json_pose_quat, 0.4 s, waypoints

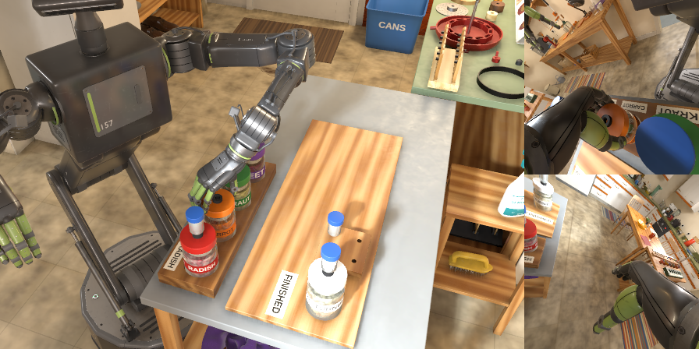R 359 -352 280, 0 0 -100, 100 0 0, 96, tips 15 -12 123, 21 106 124, 4 106 125, -13 107 122, -28 104 102. L 396 58 134, 1 0 -100, 31 95 0, 70, tips 16 -6 124, 21 -89 126, 4 -93 125, -12 -90 121, -28 -89 109. Base. Camera 1112 -414 991, -56 48 -68, 65 76 0
{"right": {"position": [0.359, -0.352, 0.280], "rotation": [0.001, -0.707, -0.707, 0.000], "gripper": 0.096, "thumb": [0.015, -0.012, 0.123], "index": [0.021, 0.106, 0.124], "middle": [0.004, 0.106, 0.125], "ring": [-0.013, 0.107, 0.122], "little": [-0.028, 0.104, 0.102]}, "left": {"position": [0.396, 0.058, 0.134], "rotation": [0.004, 0.157, 0.988, 0.001], "gripper": 0.070, "thumb": [0.016, -0.006, 0.124], "index": [0.021, -0.089, 0.126], "middle": [0.004, -0.093, 0.125], "ring": [-0.012, -0.090, 0.121], "little": [-0.028, -0.089, 0.109]}, "base": [0.000, 0.000, 0.000]}

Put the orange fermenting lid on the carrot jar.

{"right": {"position": [0.360, -0.352, 0.280]}, "left": {"position": [0.402, 0.063, 0.133], "rotation": [0.002, 0.477, 0.879, 0.001], "gripper": 0.055, "thumb": [0.013, -0.022, 0.123], "index": [0.021, -0.087, 0.126], "middle": [0.005, -0.085, 0.125], "ring": [-0.012, -0.085, 0.121]}}
